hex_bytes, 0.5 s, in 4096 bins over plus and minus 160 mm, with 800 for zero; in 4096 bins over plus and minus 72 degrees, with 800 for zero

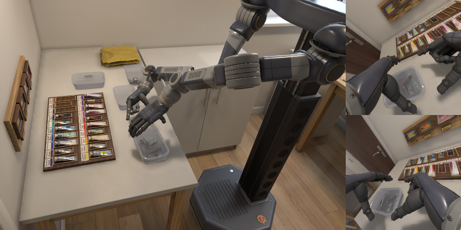R -74 718 876, 36 42 -83, -92 0 -40, 70, tips 15 -12 123, 15 104 124, 6 43 74, -10 40 66, -21 39 59. L -37 717 801, -3 100 7, 87 -1 49, 96, tips 15 25 115, 21 -121 115, 4 -121 116, -12 -122 112, -28 -115 94. Base. Camera 804, 6 63 78, 100 -9 0

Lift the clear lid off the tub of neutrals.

80080080080080080044D80080080080080080080080080080080080080080080086B7E58607FE80C88A000800800800800800800800800800800800800800800800800800800
